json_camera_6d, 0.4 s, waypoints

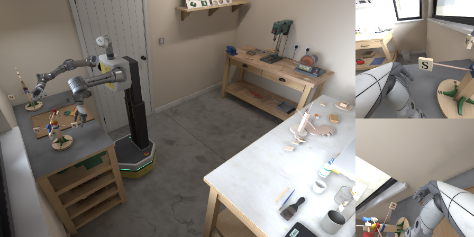R -1195 -182 1826, 65 64 -41, -75 63 -20, 76, tips 11 5 134, 26 96 135, 7 97 136, -11 43 71. L -838 37 1775, -36 89 28, -79 -45 42, 60, tips 10 1 134, 16 -103 135, 7 -47 80, -11 -43 71. Base. Camera 2081, 0 -81 -59
{"right": {"position": [-1.195, -0.182, 1.826], "rotation": [-0.124, -0.438, -0.891, -0.751, 0.628, -0.204], "gripper": 0.076, "thumb": [0.011, 0.005, 0.134], "index": [0.026, 0.096, 0.135], "middle": [0.007, 0.097, 0.136], "ring": [-0.011, 0.043, 0.071]}, "left": {"position": [-0.838, 0.037, 1.775], "rotation": [-0.503, 0.067, -0.862, -0.787, -0.448, 0.424], "gripper": 0.060, "thumb": [0.010, 0.001, 0.134], "index": [0.016, -0.103, 0.135], "middle": [0.007, -0.047, 0.080], "ring": [-0.011, -0.043, 0.071]}, "base": [0.000, 0.000, 0.000]}

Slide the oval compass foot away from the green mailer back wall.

{"right": {"position": [-1.195, -0.182, 1.826], "rotation": [-0.124, -0.438, -0.890, -0.750, 0.629, -0.205], "gripper": 0.075, "thumb": [0.011, 0.005, 0.134], "index": [0.026, 0.096, 0.135], "middle": [0.007, 0.098, 0.135], "ring": [-0.011, 0.043, 0.071]}, "left": {"position": [-0.897, 0.166, 1.800], "rotation": [-0.627, -0.162, -0.762, -0.640, -0.452, 0.622], "gripper": 0.060, "thumb": [0.010, 0.001, 0.134], "index": [0.016, -0.103, 0.135], "middle": [0.007, -0.048, 0.080], "ring": [-0.011, -0.043, 0.071]}, "base": [0.000, 0.000, 0.000]}
